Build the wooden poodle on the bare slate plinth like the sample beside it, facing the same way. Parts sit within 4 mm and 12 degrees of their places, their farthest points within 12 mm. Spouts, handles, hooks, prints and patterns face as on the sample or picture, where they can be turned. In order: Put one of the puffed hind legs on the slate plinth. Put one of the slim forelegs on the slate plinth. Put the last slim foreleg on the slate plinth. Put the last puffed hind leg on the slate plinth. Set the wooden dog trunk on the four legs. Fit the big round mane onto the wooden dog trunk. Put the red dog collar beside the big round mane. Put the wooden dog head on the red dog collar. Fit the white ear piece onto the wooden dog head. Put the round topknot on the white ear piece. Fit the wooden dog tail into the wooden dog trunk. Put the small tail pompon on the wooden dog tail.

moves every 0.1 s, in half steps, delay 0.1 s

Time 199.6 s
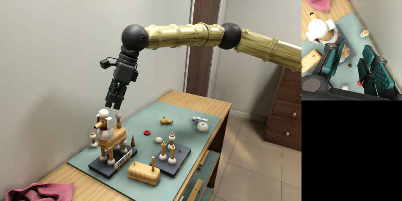C524 R466575417464593496490500600038e587526484

R487500502500538500500
R487502502500536500500
R484508503502536501500
R482514504501536503500
R475526506501534503500
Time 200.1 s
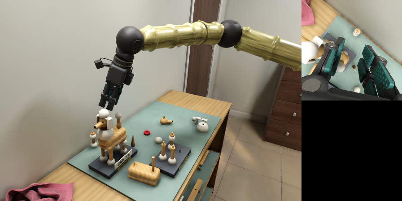C524 R462576418464593509525500597038e584523476

R470540509502530501500
R467552510500518500500
R468558513500508500500
R470560515
R470562513
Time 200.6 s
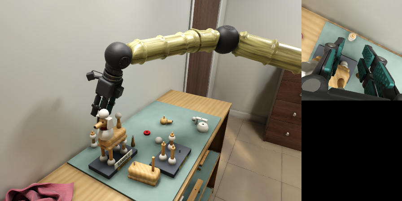C524 R453590421466593515540500592038e578530469

R469562511
R471558511
R475548511
R483536507
R491518503
